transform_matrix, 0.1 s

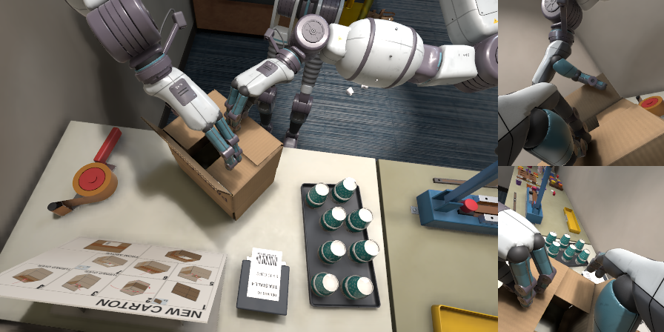R 746 -81 276, -3 2 -100, 41 91 1, 119, tips 21 -34 140, 30 150 140, 6 151 141. L 655 -44 240, 48 -23 -85, -77 36 -53, 0, tips 21 -56 150, 32 -66 155, 6 -65 154. Base. Camera 1032 104 784, -44 -12 -89, -33 95 3
right matrix: -0.910 0.414 -0.031 0.746 0.414 0.910 0.022 -0.081 0.037 0.007 -0.999 0.276; gripper: 0.119; thumb: 0.021 -0.034 0.140; index: 0.030 0.150 0.140; middle: 0.006 0.151 0.141
left matrix: -0.426 -0.767 0.479 0.655 -0.905 0.359 -0.230 -0.044 0.004 -0.532 -0.847 0.240; gripper: 0.000; thumb: 0.021 -0.056 0.150; index: 0.032 -0.066 0.155; middle: 0.006 -0.065 0.154
base: 0.000 0.000 0.000

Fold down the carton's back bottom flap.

right matrix: -0.907 0.415 -0.079 0.773 0.413 0.910 0.038 -0.094 0.088 0.002 -0.996 0.318; thumb: 0.021 -0.035 0.140; index: 0.030 0.151 0.140
left matrix: -0.426 -0.770 0.476 0.655 -0.905 0.359 -0.229 -0.042 0.006 -0.528 -0.849 0.235; thumb: 0.023 -0.075 0.140; index: 0.031 -0.049 0.148; middle: 0.006 -0.057 0.150
